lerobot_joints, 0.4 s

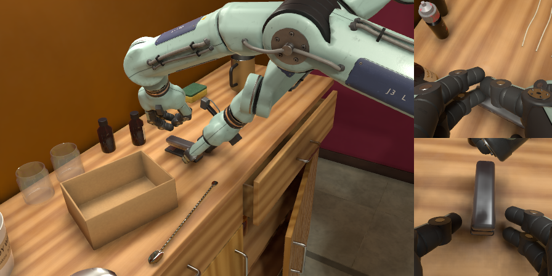R joints -42 70 -15 80 111 -30 20, 760 132 31, 67 -2 -74, -3 -100 0, 56, tips 0 -40 176, 15 38 178, -15 38 178. L joints -3 63 -10 50 8 63 -6, 847 122 93, 26 -50 -83, -89 -46 0, 0, tips 0 7 176, 15 -7 178, -15 -7 178. Torso joints 541. Camera 219 816 604, 51 -68 -52, -82 -57 -5
{"right_j1.pos": -41.7, "right_j2.pos": 70.0, "right_j3.pos": -15.4, "right_j4.pos": 79.6, "right_j5.pos": 111.2, "right_j6.pos": -30.2, "right_j7.pos": 20.5, "right_grip.pos": 36, "right_thumb_x.pos": 0.0, "right_thumb_y.pos": -39.7, "right_thumb_z.pos": 176.5, "right_index_x.pos": 15.2, "right_index_y.pos": 38.3, "right_index_z.pos": 178.3, "right_middle_x.pos": -15.2, "right_middle_y.pos": 38.4, "right_middle_z.pos": 178.2, "left_j1.pos": -2.5, "left_j2.pos": 63.1, "left_j3.pos": -10.5, "left_j4.pos": 50.4, "left_j5.pos": 8.1, "left_j6.pos": 63.1, "left_j7.pos": -5.9, "left_grip.pos": 0, "left_thumb_x.pos": 0.0, "left_thumb_y.pos": 7.3, "left_thumb_z.pos": 175.9, "left_index_x.pos": 15.2, "left_index_y.pos": -6.7, "left_index_z.pos": 177.8, "left_middle_x.pos": -15.2, "left_middle_y.pos": -6.7, "left_middle_z.pos": 177.8, "t1.pos": 541.1}

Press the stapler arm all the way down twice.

{"right_j1.pos": -41.6, "right_j2.pos": 69.9, "right_j3.pos": -15.3, "right_j4.pos": 79.6, "right_j5.pos": 111.2, "right_j6.pos": -30.2, "right_j7.pos": 20.3, "right_grip.pos": 25, "right_thumb_x.pos": 0.0, "right_thumb_y.pos": -30.0, "right_thumb_z.pos": 176.5, "right_index_x.pos": 15.2, "right_index_y.pos": 27.3, "right_index_z.pos": 178.3, "right_middle_x.pos": -15.2, "right_middle_y.pos": 28.4, "right_middle_z.pos": 178.2, "left_j1.pos": -2.2, "left_j2.pos": 63.9, "left_j3.pos": -10.2, "left_j4.pos": 50.4, "left_j5.pos": 8.4, "left_j6.pos": 62.3, "left_j7.pos": -6.0, "left_grip.pos": 0, "left_thumb_x.pos": 0.0, "left_thumb_y.pos": 6.9, "left_thumb_z.pos": 175.5, "left_index_x.pos": 15.2, "left_index_y.pos": -6.3, "left_index_z.pos": 177.4, "left_middle_x.pos": -15.2, "left_middle_y.pos": -6.3, "left_middle_z.pos": 177.4, "t1.pos": 541.1}
